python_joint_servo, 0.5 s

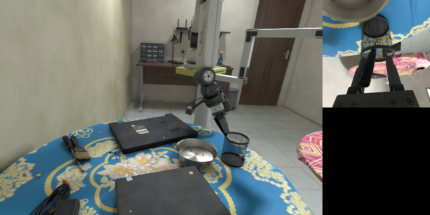R joints -37 45 120 71 31 -150, 351 298 133, -24 42 -87, -87 -50 0, 32. Camera 924 524 401, -69 -64 -34, -69 72 4
arm.servo_j([-0.651, 0.791, 2.093, 1.240, 0.535, -2.618])
arm.gripper.move(0.032)

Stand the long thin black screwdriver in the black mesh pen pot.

arm.servo_j([-0.589, 0.653, 2.142, 1.066, 0.587, -2.481])
arm.gripper.move(0.068)
